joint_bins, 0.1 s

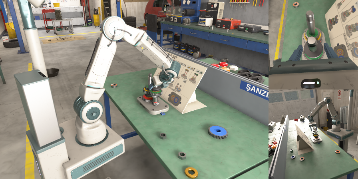R joints 6 18 -19 116 55 69 49, 501 -7 148, 18 68 -71, 97 -26 1, 68. Torso joints 468. Base. Camera -276 -767 644, 56 70 -43, 77 -63 -2

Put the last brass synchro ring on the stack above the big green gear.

131 127 126 127 125 132 127 158 128 128 128 128
